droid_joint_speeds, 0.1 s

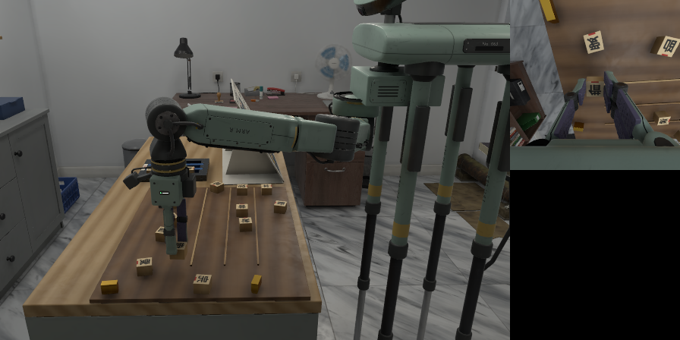R joints -76 102 84 58 82 101 19, 677 465 83, 1 0 -100, -5 -100 0, 29. Torso joints 609. Base. Camera 519 1206 508, 0 -94 -35, -100 0 0

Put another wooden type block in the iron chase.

[0.02, 0.00, -0.06, 0.32, -0.07, 0.05, 0.35, 0.84, 0.000, 0.000, 0.000, 0.00]
